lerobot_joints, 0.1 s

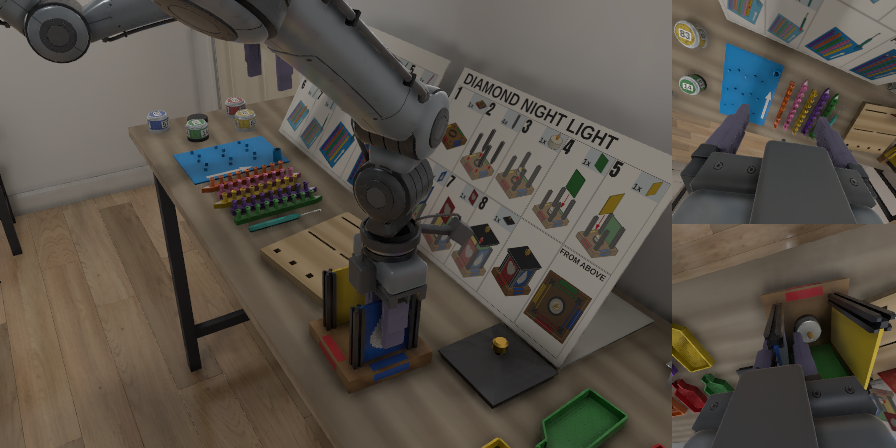R joints 78 72 -119 90 -50 -4 -58, 379 -505 69, 0 0 -100, 23 97 0, 27. L joints 36 -11 -16 71 2 -108 18, 591 57 203, 0 0 -100, 0 -100 0, 94. Torso joints 616. Base. Camera -36 -915 592, 53 65 -54, 77 -63 0
{"right_j1.pos": 78.4, "right_j2.pos": 71.6, "right_j3.pos": -118.6, "right_j4.pos": 90.2, "right_j5.pos": -50.4, "right_j6.pos": -3.7, "right_j7.pos": -58.4, "right_grip.pos": 29, "left_j1.pos": 35.7, "left_j2.pos": -11.1, "left_j3.pos": -15.8, "left_j4.pos": 71.2, "left_j5.pos": 1.5, "left_j6.pos": -108.4, "left_j7.pos": 17.8, "left_grip.pos": 100, "t1.pos": 615.9, "forward.pos": 0.0, "left.pos": 0.0, "turn_left.pos": 0.0}

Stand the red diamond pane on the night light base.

{"right_j1.pos": 79.7, "right_j2.pos": 72.7, "right_j3.pos": -118.0, "right_j4.pos": 91.5, "right_j5.pos": -52.2, "right_j6.pos": -4.0, "right_j7.pos": -58.4, "right_grip.pos": 29, "left_j1.pos": 35.7, "left_j2.pos": -11.1, "left_j3.pos": -15.8, "left_j4.pos": 71.2, "left_j5.pos": 1.5, "left_j6.pos": -108.4, "left_j7.pos": 17.8, "left_grip.pos": 100, "t1.pos": 615.9, "forward.pos": 0.0, "left.pos": 0.0, "turn_left.pos": 0.0}
